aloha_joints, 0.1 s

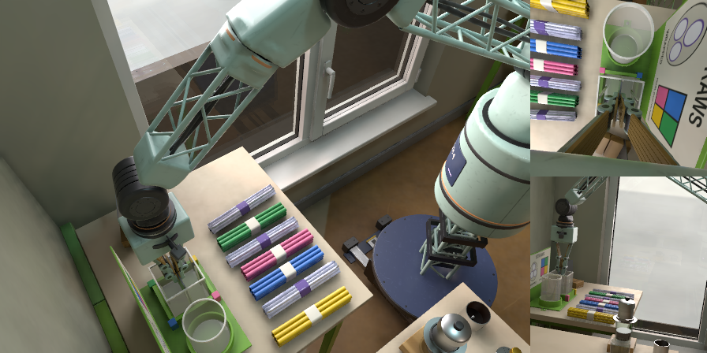R joints -32 58 79 0 43 -103, 819 493 901, 1 0 -100, 70 71 0, 2. Torso joints 220. Base. Camera 517 858 1802, 13 -60 -79, -98 -20 -1
[-0.560, 1.015, 1.378, -0.006, 0.745, -1.798, 0.01, 0.220, 0.000, 0.000, 0.000]

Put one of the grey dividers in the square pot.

[-0.560, 1.016, 1.378, -0.006, 0.744, -1.799, 0.07, 0.220, 0.000, 0.000, 0.000]
